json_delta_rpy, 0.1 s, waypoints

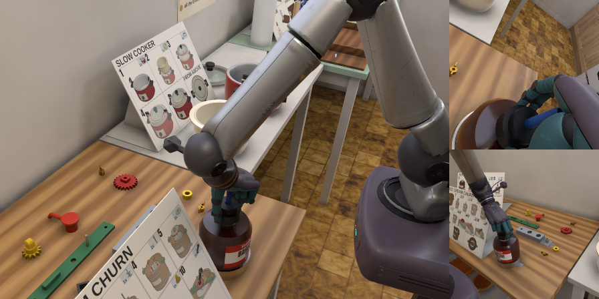R 417 75 156, 1 0 -100, -31 -95 0, 51, tips 16 12 124, 24 78 125, 6 78 125, -10 43 56, -22 42 51. Base. Camera 250 776 795, 21 -80 -56, -95 -30 7

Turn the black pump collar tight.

{"arm": {"position": {"x": 0.2, "y": -0.3, "z": -0.1}, "rotation": {"roll": -0.2, "pitch": 0.7, "yaw": -21.2}, "grip": 0.37, "thumb": {"thumb_x": 1.3, "thumb_y": 26.7, "thumb_z": -5.0}, "index": {"index_x": -1.2, "index_y": -10.1, "index_z": -1.7}, "middle": {"middle_x": -0.3, "middle_y": -10.3, "middle_z": -2.9}, "ring": {"ring_x": -0.2, "ring_y": -0.1, "ring_z": -0.3}, "little": {"little_x": 0.8, "little_y": -1.3, "little_z": 1.3}}, "base": {"forward": -0.3, "left": -0.1, "turn_left": 0.0}}
